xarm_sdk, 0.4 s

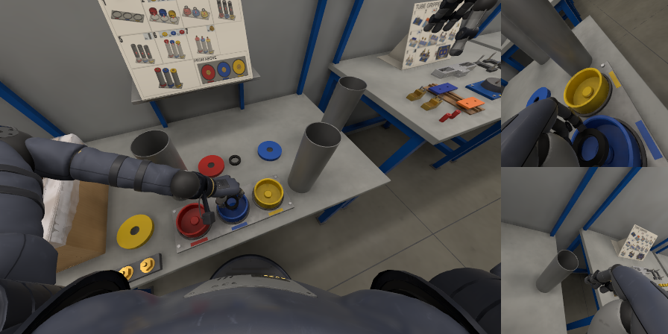R 499 -360 1234, 0 0 -100, 97 -26 0, 96, tips 15 -12 123, 21 106 124, 4 106 125, -13 107 122, -28 104 102. L 368 67 782, 0 0 -100, -50 87 0, 32, tips 15 -14 124, 15 -77 125, 6 -45 63, -10 -42 56, -22 -42 51. Base. Head 0 55. Camera 122 0 1347, 57 0 -82, 0 -100 0
right.set_servo_cartesian([499.3, -360.1, 1233.9, 179.8, 0.0, 75.1])
right.set_gripper_position(850)
right.move_thumb(15.0, -12.1, 123.1)
right.move_index(21.1, 105.7, 124.2)
right.move_middle(4.0, 106.3, 125.3)
right.move_ring(-12.5, 106.7, 121.6)
right.move_little(-28.1, 104.4, 102.2)
left.set_servo_cartesian([367.7, 67.2, 782.4, -180.0, 0.1, -150.2])
left.set_gripper_position(279)
left.move_thumb(15.2, -14.1, 123.9)
left.move_index(14.6, -76.6, 125.3)
left.move_middle(6.0, -44.7, 63.1)
left.move_ring(-10.4, -42.4, 55.8)
left.move_little(-22.0, -42.0, 50.9)
base.move(0.0, 0.0, 0.0)
head.move(-0.1, 55.0)

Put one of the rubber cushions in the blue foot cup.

right.set_servo_cartesian([499.3, -360.0, 1233.9, 179.8, 0.0, 75.1])
right.move_thumb(14.9, -12.0, 123.1)
left.set_servo_cartesian([369.6, 65.5, 765.1, -180.0, 0.2, -150.2])
left.set_gripper_position(145)
left.move_thumb(15.1, -21.3, 123.3)
left.move_index(16.1, -69.4, 124.6)
left.move_middle(6.1, -44.8, 63.1)
left.move_ring(-10.6, -42.7, 55.6)
left.move_little(-21.7, -42.0, 50.9)
base.move(-0.1, 0.0, 0.0)
